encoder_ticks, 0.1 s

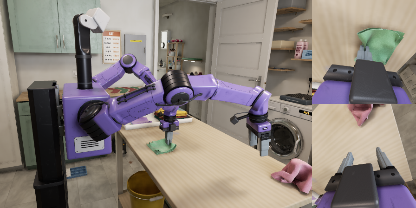R joints 126 28 24 55 -14 -77 40, 673 -382 990, 21 1 -98, -30 -95 -7, 71. L joints 129 3 40 97 -28 -58 -15, 473 26 870, 0 1 -100, -100 -4 0, 4. Torso joints 698. Base. Camera -8 -959 1357, 37 90 -24, 93 -37 2
3481,2370,2319,2674,1885,1170,2508,71,3519,2077,2501,3149,1735,1384,1881,4,698,0,0,2048

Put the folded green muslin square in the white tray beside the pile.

3479,2370,2319,2671,1886,1169,2508,71,3545,2093,2513,3160,1758,1359,1880,0,698,0,0,2048
